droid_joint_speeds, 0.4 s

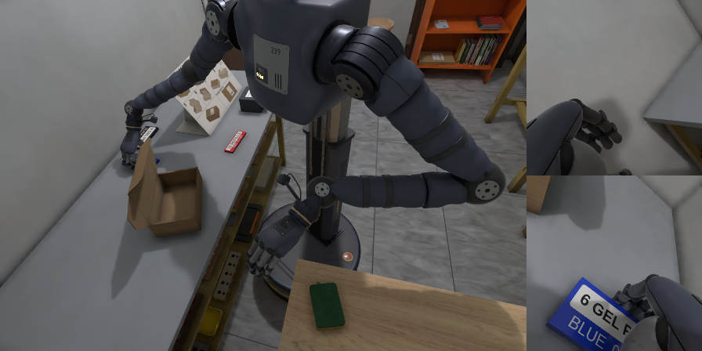R joints 6 47 4 49 90 -58 -81, 426 -576 775, 0 0 -100, 87 50 0, 64, tips 16 11 125, 21 92 128, 4 90 125, -13 90 121, -28 90 109. L joints -25 49 -25 136 -35 -49 71, 394 226 948, 50 -1 -87, -87 3 -50, 31, tips 15 -24 125, 21 -70 125, 5 -71 125, -13 -71 121, -28 -72 109. Torso joints 806. Base. Camera 533 508 1583, -38 -57 -73, -75 65 -12

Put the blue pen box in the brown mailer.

[-0.32, 0.15, 0.14, 0.49, 0.01, 0.02, 0.38, 0.48, 0.000, 0.000, -0.002, 0.000, 0.004, -0.001, 0.000, 0.000, 0.000, 0.000, 0.000, 0.000, 0.000, 0.000, 0.000, -0.01, 0.00, 0.01, 0.00, -0.01, 0.00, 0.01, 0.68, 0.000, 0.000, 0.000, 0.000, 0.000, 0.000, 0.000, 0.000, 0.000, 0.000, 0.000, 0.000, 0.000, 0.000, 0.000, 0.000, 0.000, 0.000, 0.000]
